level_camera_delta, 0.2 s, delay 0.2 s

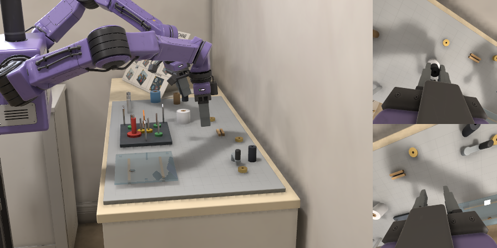R 48 472 1439, 9 100 0, -1 0 -100, 43. L -15 447 1692, 29 95 13, 43 -1 -90, 22. Base. Camera 574, -1 32 95, 100 2 0

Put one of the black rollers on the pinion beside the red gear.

R608517408501508499500 L395465398500484501491
